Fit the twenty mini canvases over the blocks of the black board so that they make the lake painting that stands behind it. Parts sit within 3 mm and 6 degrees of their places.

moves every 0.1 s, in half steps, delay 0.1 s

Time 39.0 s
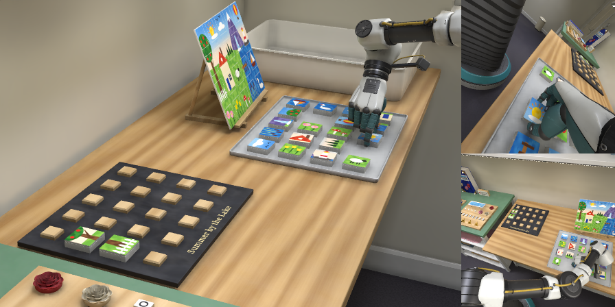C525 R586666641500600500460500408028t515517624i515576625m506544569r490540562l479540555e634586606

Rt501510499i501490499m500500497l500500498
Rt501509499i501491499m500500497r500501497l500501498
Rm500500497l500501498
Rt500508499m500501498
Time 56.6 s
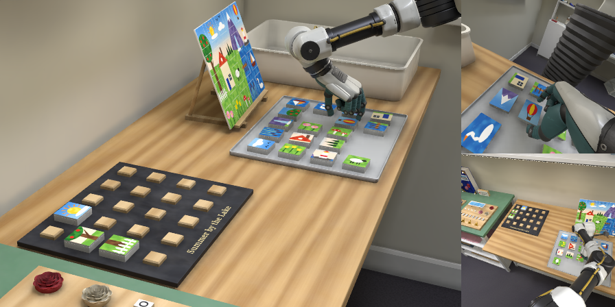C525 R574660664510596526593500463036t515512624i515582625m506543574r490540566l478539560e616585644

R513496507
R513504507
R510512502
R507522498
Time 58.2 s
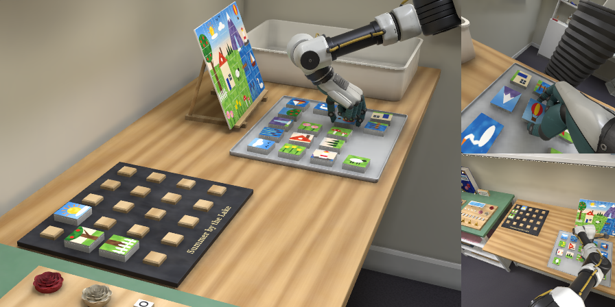C525 R575664665510596526593500463028t515517624i515577625m506543568r490540561l479540555e616589641

R503454486500504502500t500508499i501492499m500500497r500501497l500501498
R498450465500510502500t500507499i500493499l500501498
R496458433500522500500t500506499i500494499m500501499
R488470405500538500500m500501500r500501500
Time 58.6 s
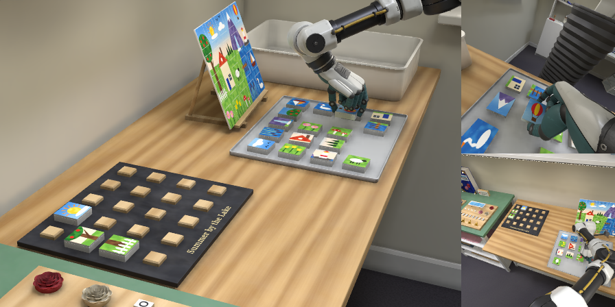C525 R575656661511596526591501459029t515516624i515577626m506544565r490541558l478541553e617579648

R479482382500554500500m500501501
R468490371500566500500t501509499i501491499
R456494370498578500500t501511499i501490499m500500499r499501499
R444496383498588501500i501489499l500500499
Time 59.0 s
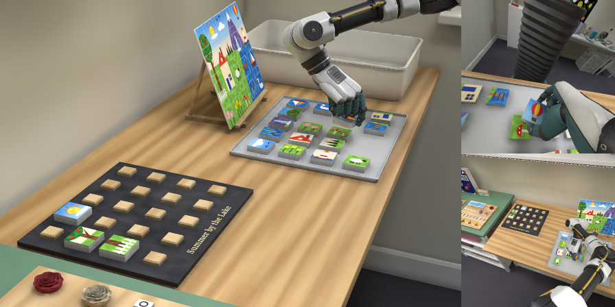C525 R570654637520596520569501427030t515516624i515577625m506545565r490542558l478541552e615578646

R435498402498594501500m500500498r500501498
R429498421500598502500i501490499l500501499
R424498440500600502500t500508499i501492499
R420496458500600502500t500507499i501493499l501500500
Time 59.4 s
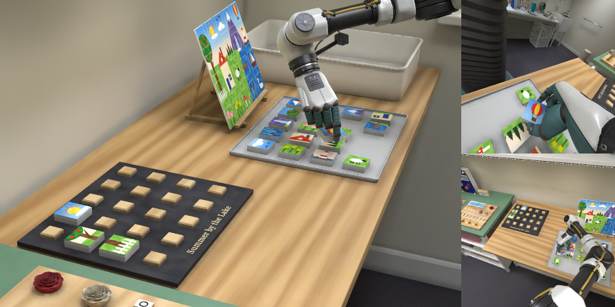C525 R557654618528596504511501401029t515516624i515577626m506545563r490543556l478542551e613581643

R416496471500602502500t500506499i501494499m500500501r500500501l501499501
R415496485500602502500m500500502r500499502l501499502
R416498498499598504500
R418498507501592504500t501510499i501490499
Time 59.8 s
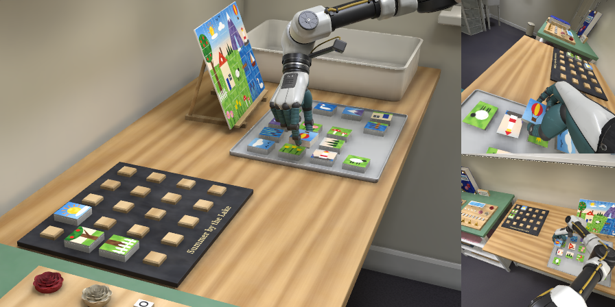C525 R540653612524596485444501417030t515516624i515577625m506545565r490542558l479541552e614578646

R421498514501586502500t501512499i501488499m500500499r499501499l500500499
R426496517501582502500i501488498
R429498520501578502500t501511499i501489498m500500498r500501498l500501498
R430496524501576504500t501509499i501491499
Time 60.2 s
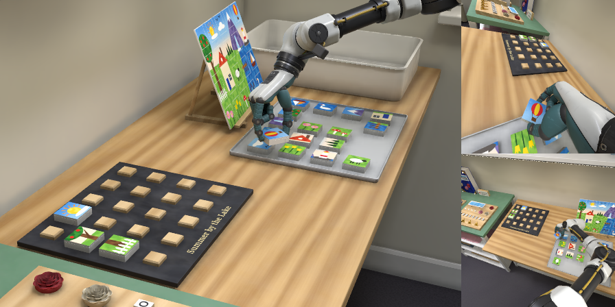C525 R524653614512596475408501462029t515516624i515576626m506545564r490543557l478541552e615578647

R428498526501576504500t501508499i501493499
R429498528501574502500l500500501
R433498529502568500500m500500501r500500501
R449498525502556500500
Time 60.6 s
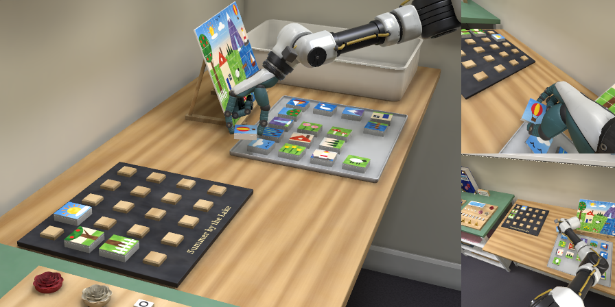C525 R509653620497596472401500512030t515516624i515577625m506545563r490543556l478542551e615590639

R465498516504540501500t500509499i500491499
R483498510504522501500t501510499r500500499l501500500
R493496504502510500500i501490499m500500499l500500499
Ri501491499
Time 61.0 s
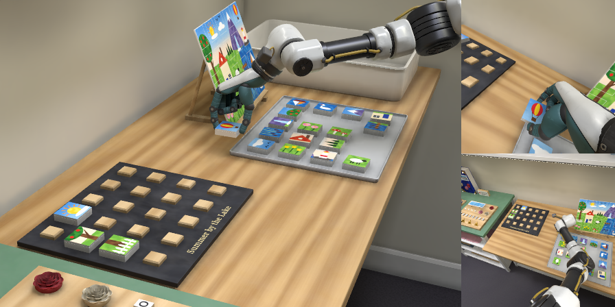C525 R501653623491596474406500535029t515516624i515577625m506545564r490543557l478542552e611596628

Rt500509499
R504496499
Rt500508499i501492499l501500500
hold
Rm500500501
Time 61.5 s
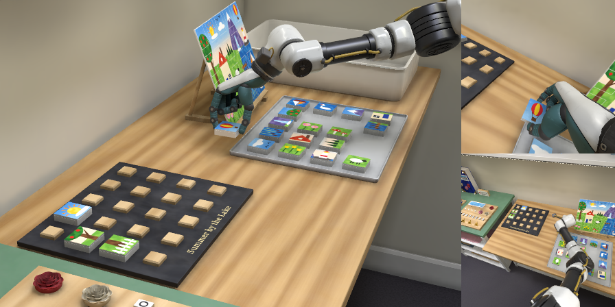C525 R501654623490596474407500536029t515516624i515577626m506545563r490543556l478542551e610596627

Rr499500501l500500501
R502496500
hold
hold
hold
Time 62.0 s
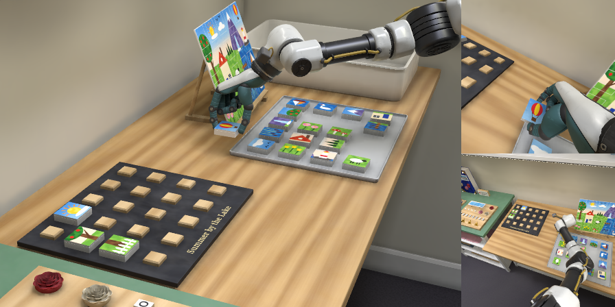C525 R501654623490596474407500536029t515516624i515577626m506545564r489543557l478542552e610596627

B502500500
B507499500
B515499500
B523498499
B531497499
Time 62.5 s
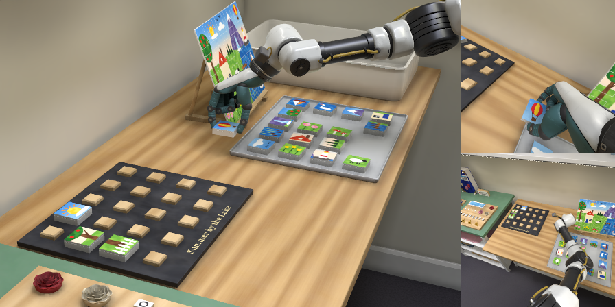C525 R500653622490596474407500536029t515516624i515577626m506545564r489543557l478542552e608596625

B537497499
B542497500
B546496499
B549495499
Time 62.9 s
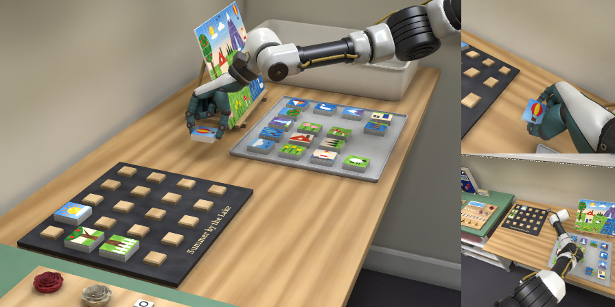C525 R487654614490596474407500536029t515516624i515577626m506545564r489543557l478542552e596596617

B551495499
B551496499
B550496499
B547496499
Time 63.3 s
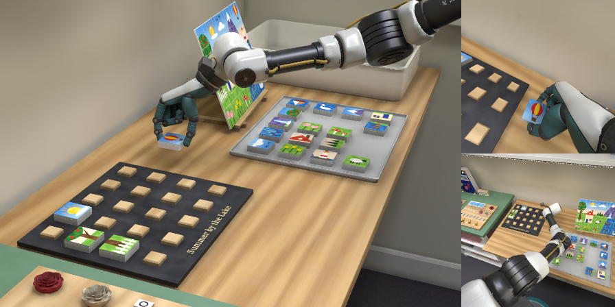C525 R469654603490596474407500536029t515516624i515577626m506545564r489543557l478542552e578596605

B543496500
B537497499
B531497499
B525498499
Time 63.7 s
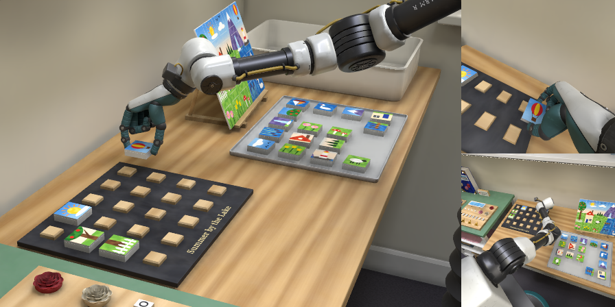C525 R454654592490596475407500537029t515516624i515577626m506545564r489543557l478542552e563596596

B517499500
B508499500
hold
R508494502500500502500
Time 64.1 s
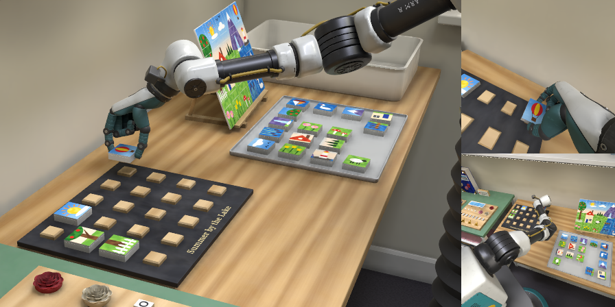C525 R447654588490596475407500537029t515516624i515577626m506545564r489543557l478542552e557596592

hold
hold
hold
hold
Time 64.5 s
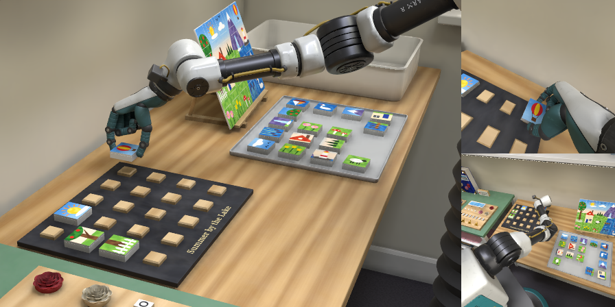C525 R448654589490596474407500537029t515516624i515577626m506545564r489543557l478542552e557596592

hold
hold
hold
hold
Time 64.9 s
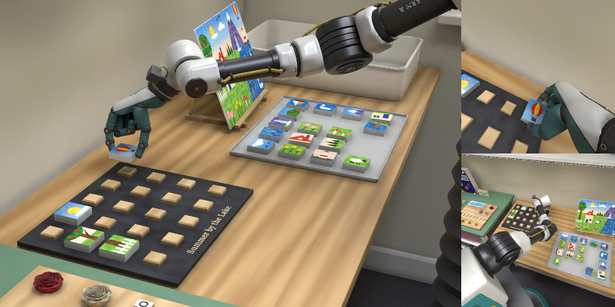C525 R448654589490596474407500537029t515516624i515577626m506545564r489543557l478542552e557596592

hold
hold
R504510499500502500500
R506522499
R506530499500502500500
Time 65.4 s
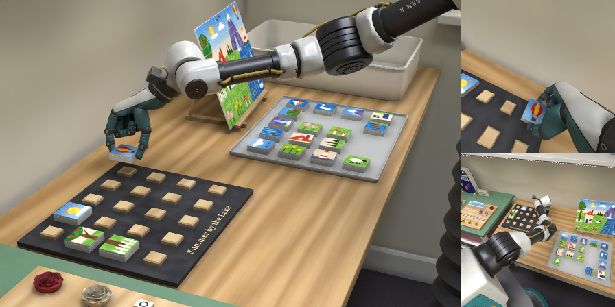C525 R448655589490596474407500537029t515516624i515577626m506545564r489543557l478542552e557596591

R502526499
R502526499t501508499r500500499
R502522499t501506499i500494499
R504518499t500502500i500498500r500500499
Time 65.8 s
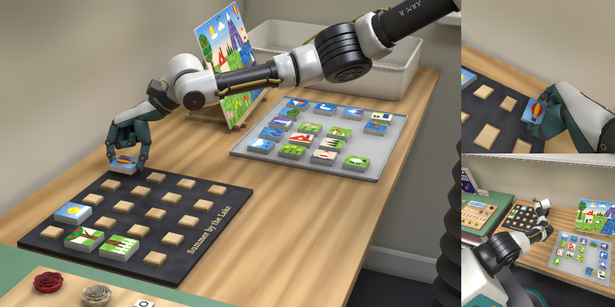C525 R448662589489596474407500538029t515516624i515577626m506545564r489543557l478542552e556599587

R504508499t500499500i500501500r500500501
Rt500497500i501503500
Rt500496500i500504500
hold
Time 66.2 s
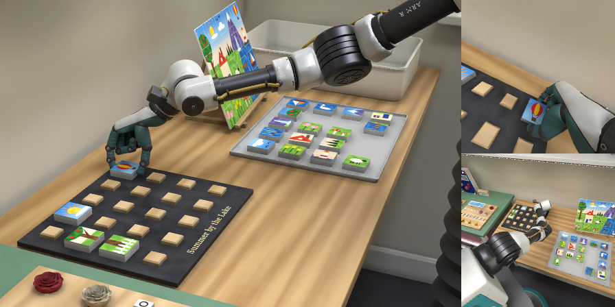C525 R448664589489596474407500538033t515514624i515579625m506545564r490543558l478542552e555599584

hold
Ri500501500
R504492499
R504482499
R502470499m500499503r500499502l500500501
R502460499m500499506r500500503l501498503
